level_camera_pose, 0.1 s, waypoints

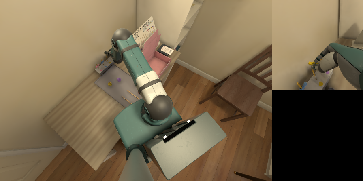R -268 801 743, -74 62 25, 32 -1 95, 1, tips 16 33 125, 16 55 126, 6 44 67. Base. Head -30 66. Camera 944, 0 91 41, 100 0 0
R433700436426562525532499595001t500500500i500500500m500500500 B500500500 E500500

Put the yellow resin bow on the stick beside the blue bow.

R430702435425561525531499595001t501505499i501495498 E501499
